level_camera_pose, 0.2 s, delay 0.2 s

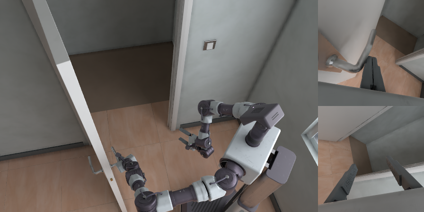R 173 1688 871, -70 25 67, -4 -95 32, 81. L -215 1553 642, -44 67 60, 80 0 60, 0. Camera 2555, 1 84 55, 100 -1 0
R543922468430525567496405532081 L446888411456567560580500560000

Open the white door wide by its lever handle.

R543922468430525567497405532081 L429888400462568563586500552000
